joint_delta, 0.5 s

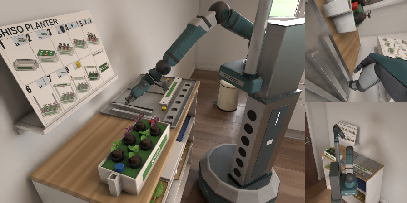R joints -86 52 82 -10 -50, 128 743 932, 49 42 -76, -56 82 9, 16, tips 15 25 125, 15 69 126, 6 43 74. Torso joints 649. Base. Camera -721 974 1438, 80 -33 -51, -40 -91 -4

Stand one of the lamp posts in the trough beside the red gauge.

R502578412472369499t500500500i500500500m500500500 B500500500
